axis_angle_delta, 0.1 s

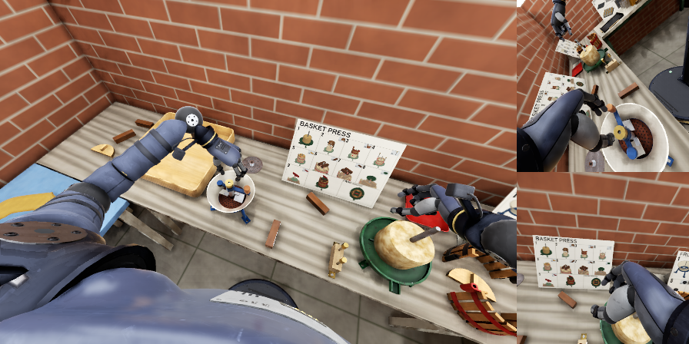R 449 -269 1100, 18 47 -87, 93 -37 0, 27, tips 15 18 125, 15 76 125, 6 44 74, -10 40 66, -21 39 60. L 451 224 1015, 0 0 -100, 3 100 0, 43, tips 15 -18 125, 23 -75 125, 6 -75 125, -10 -40 66, -21 -39 59. Base. Head 17 55. Camera 119 22 1567, 55 17 -82, 29 -96 0

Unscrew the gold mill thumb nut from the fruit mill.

right position: 0.0 0.0 0.0; gripper: 2.7; thumb: 0.0 0.0 0.0; index: 0.0 0.0 0.0; middle: 0.0 0.0 0.1; ring: 0.0 0.0 -0.1; little: 0.0 -0.1 -0.1
left position: 0.0 0.6 -1.7; rotation: 0.00 0.00 -1.00 7.0; gripper: 4.0; thumb: 0.0 -0.2 0.0; index: 0.0 0.2 0.0; middle: 0.0 0.1 0.0; ring: -0.1 0.0 0.0; little: -0.1 0.0 0.0
